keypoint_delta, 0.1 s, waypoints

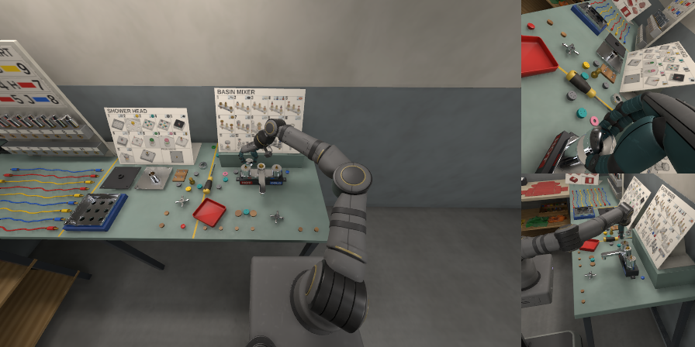R -52 565 543, 0 100 0, -98 0 22, 30, tips 12 18 104, 20 61 105, 4 61 105. Base. Head 0 50. Camera 1526, 0 77 64, 100 0 0

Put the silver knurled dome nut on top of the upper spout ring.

R542493517487500515513500484t501522493i499490497m501489497 B500499500 E499501
